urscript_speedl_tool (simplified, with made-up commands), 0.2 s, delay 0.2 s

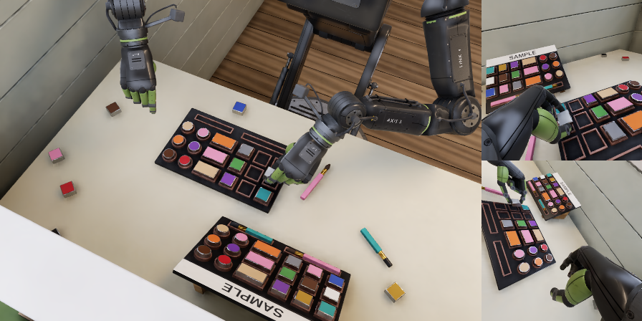R -211 842 684, 0 100 0, 14 0 -99, 26, tips 15 18 124, 15 75 125, 6 44 74, -10 40 66, -22 39 59. L 72 911 524, -48 87 10, 43 13 89, 14, tips 15 -26 124, 15 -66 125, 7 -45 62, -10 -43 56, -22 -41 51. Base. Camera 965, 0 85 52, 100 0 0

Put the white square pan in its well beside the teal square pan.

right: speedl(in_tool([0.000, 0.000, 0.000, 0.00, 0.00, 0.00]), a=5)
right: rq_move(185)
right: set_thumb([0.000, 0.000, 0.000])
right: set_index([0.000, 0.000, 0.000])
right: set_middle([0.000, 0.000, 0.000])
right: set_ring([0.000, 0.000, 0.000])
right: set_little([0.000, 0.000, 0.000])
left: speedl(in_tool([0.000, 0.000, 0.000, 0.00, 0.00, 0.00]), a=5)
left: rq_move(255)
left: set_thumb([0.000, 0.000, 0.000])
left: set_index([0.000, 0.000, 0.000])
left: set_middle([0.000, 0.000, 0.000])
left: set_ring([0.000, 0.000, 0.000])
left: set_little([0.000, 0.000, 0.000])
set_base([0.000, 0.000, 0.00])
